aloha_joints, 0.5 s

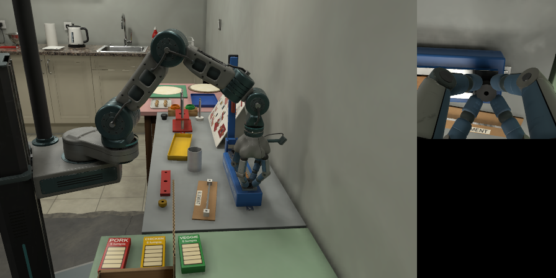R joints 57 -27 29 98 0 53 124, 510 -339 86, 0 0 -100, -89 -45 0, 23, tips 0 -21 157, 21 0 157, 0 21 157, -21 0 157. Torso joints 567. Base. Camera -41 -1092 608, 43 82 -39, 89 -45 3
[0.987, -0.477, 0.508, 1.705, -0.001, 0.927, 2.164, 0.14, 0.000, -0.021, 0.157, 0.021, 0.000, 0.157, 0.000, 0.021, 0.157, -0.021, 0.000, 0.157, 0.567, 0.000, 0.000, 0.000]

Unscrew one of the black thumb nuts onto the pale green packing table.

[1.110, -0.640, 0.545, 1.645, -0.001, 0.951, 1.072, 0.04, 0.000, -0.012, 0.153, 0.006, 0.000, 0.150, 0.000, 0.006, 0.150, -0.007, 0.000, 0.150, 0.568, 0.000, 0.000, 0.000]
